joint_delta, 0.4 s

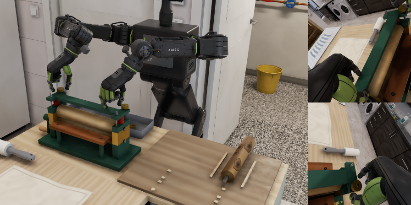R joints 106 31 -93 86 67 -96 89, 588 -187 1076, 0 1 -100, 79 -61 0, 23, tips 15 20 124, 15 73 126, 7 43 74, -10 41 66, -21 39 59. L joints 111 26 -103 73 103 -55 10, 612 71 1076, -1 0 -100, -80 61 0, 21, tips 16 -22 124, 15 -73 125, 7 -43 74, -10 -40 66, -21 -39 60. Torso joints 401. Base. Camera 1625 722 1648, -82 -39 -42, -45 89 3

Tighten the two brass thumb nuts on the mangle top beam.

R500500500501500499501501t501500500i500500500m500500499r500500500l500500500 L510540498554490500516501t499501501i500499500m500500500r500500500l500500500 B500500500
